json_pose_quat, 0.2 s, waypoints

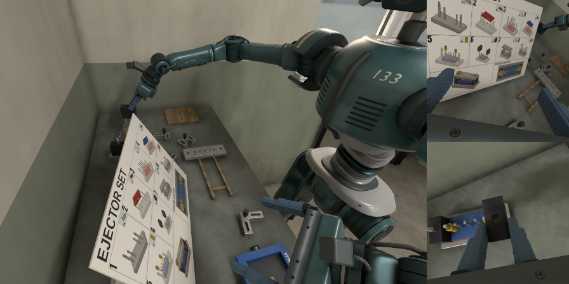R 628 -495 1008, 58 -11 -81, -18 -98 0, 28. L 429 189 1093, 52 -75 -40, -71 -64 28, 110. Base. Camera 583 357 1424, -28 -76 -58, -95 30 7
{"right": {"position": [0.628, -0.495, 1.008], "rotation": [0.028, 0.947, -0.088, 0.307], "gripper": 0.028}, "left": {"position": [0.429, 0.189, 1.093], "rotation": [0.324, 0.793, -0.269, 0.440], "gripper": 0.110}, "base": [0.000, 0.000, 0.000]}

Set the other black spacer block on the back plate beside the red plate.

{"right": {"position": [0.631, -0.496, 1.011], "rotation": [0.028, 0.946, -0.088, 0.310], "gripper": 0.000}}
